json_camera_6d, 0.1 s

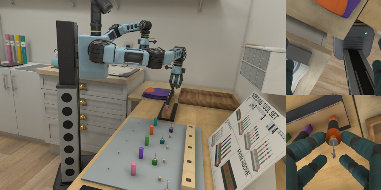R 215 -61 1331, -6 95 29, 56 -21 80, 17, tips 18 -16 131, 19 17 131, -19 16 131, -19 -17 131. L 4 -285 1493, -7 95 29, 21 30 -93, 112, tips 19 66 131, 19 -66 131, -19 -66 131, -19 66 131. Base. Camera 466, 6 -95 -29
{"right": {"position": [0.215, -0.061, 1.331], "rotation": [-0.823, -0.216, 0.525, 0.564, -0.209, 0.799], "gripper": 0.017, "thumb": [0.018, -0.016, 0.131], "index": [0.019, 0.017, 0.131], "middle": [-0.019, 0.016, 0.131], "ring": [-0.019, -0.017, 0.131]}, "left": {"position": [0.004, -0.285, 1.493], "rotation": [0.976, 0.002, 0.217, 0.206, 0.300, -0.931], "gripper": 0.112, "thumb": [0.019, 0.066, 0.131], "index": [0.019, -0.066, 0.131], "middle": [-0.019, -0.066, 0.131], "ring": [-0.019, 0.066, 0.131]}, "base": [0.000, 0.000, 0.000]}

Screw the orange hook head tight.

{"right": {"position": [0.214, -0.061, 1.330], "rotation": [-0.771, -0.234, 0.593, 0.634, -0.187, 0.751], "gripper": 0.001, "thumb": [0.018, -0.013, 0.130], "index": [0.019, 0.011, 0.129], "middle": [-0.019, 0.012, 0.130], "ring": [-0.019, -0.013, 0.130]}, "left": {"position": [0.004, -0.285, 1.493], "rotation": [0.976, 0.002, 0.217, 0.206, 0.300, -0.931], "gripper": 0.112, "thumb": [0.019, 0.066, 0.131], "index": [0.019, -0.066, 0.131], "middle": [-0.019, -0.066, 0.131], "ring": [-0.019, 0.066, 0.131]}, "base": [0.000, 0.000, 0.000]}
